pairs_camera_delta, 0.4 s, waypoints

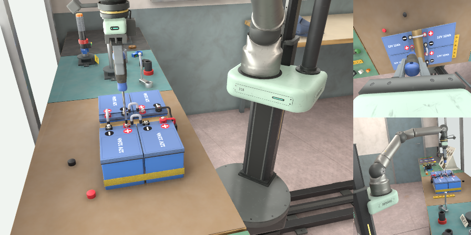R -139 -125 758, 1 87 50, -14 -49 86, 31. Camera 1312, -1 -87 -50

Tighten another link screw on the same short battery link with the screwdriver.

position x=+2 y=+2 z=+2 rotation rx=+0.2 ry=+43.5 rz=+25.1 grip=-30
